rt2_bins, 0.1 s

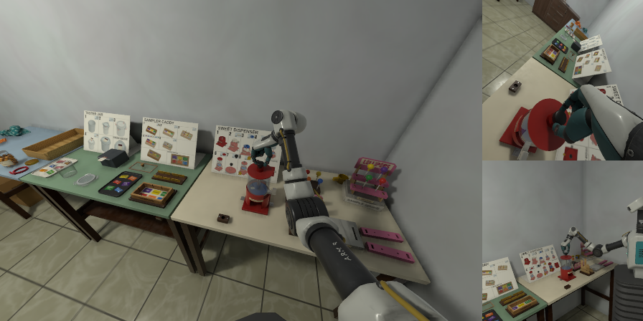R 610 -264 258, 0 -1 -100, 58 82 0, 15, tips 16 24 124, 15 64 125, 7 45 62, -10 42 56, -22 41 51. Base. Camera 91 -28 681, 78 -22 -59, -27 -96 1

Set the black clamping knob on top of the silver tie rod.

0 128 128 127 129 130 120 254 128 128 128 128 128 128 128 128 128 128 128 128 128 129 128 128 128 128
